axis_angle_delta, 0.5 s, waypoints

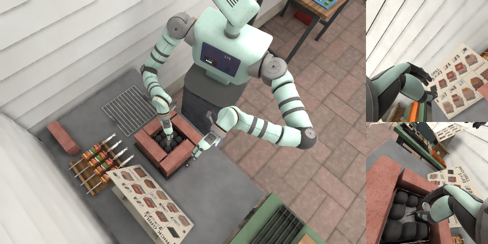R 425 -54 172, 2 1 -100, 71 70 2, 16, tips 13 26 104, 19 54 105, 6 55 105. L 501 131 366, 41 -7 -91, -89 15 -42, 24, tips 13 -21 105, 20 -57 105, 5 -57 106. Base. Camera 805 186 1295, -39 -17 -91, -52 85 6

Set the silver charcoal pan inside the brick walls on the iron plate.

right position: 0.0 0.1 -3.4; rotation: 0.25 -0.94 -0.25 0.1; gripper: 0.0; thumb: 0.6 3.3 -1.7; index: -0.2 -1.9 -0.8; middle: -0.2 -1.6 -0.7
left position: 0.0 0.0 0.0; gripper: 2.4; thumb: 0.0 0.0 0.0; index: 0.0 0.0 0.0; middle: 0.0 0.0 0.0
base: 0.0 0.0 0.0
